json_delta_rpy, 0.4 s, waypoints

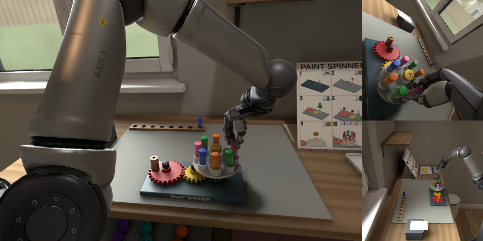R 265 -496 147, -2 1 -100, 100 6 -1, 11, tips 12 26 105, 20 50 106, 5 51 105, -8 35 50. Base. Camera -146 -245 435, 87 -25 -43, -30 -95 -6

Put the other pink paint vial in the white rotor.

{"arm": {"position": {"x": -0.1, "y": 0.2, "z": -9.1}, "grip": 0.00, "thumb": {"thumb_x": 1.3, "thumb_y": 7.7, "thumb_z": -1.9}, "index": {"index_x": -0.6, "index_y": -4.9, "index_z": -1.4}, "middle": {"middle_x": -0.1, "middle_y": -2.7, "middle_z": -1.0}, "ring": {"ring_x": 0.0, "ring_y": 0.0, "ring_z": -0.1}}}
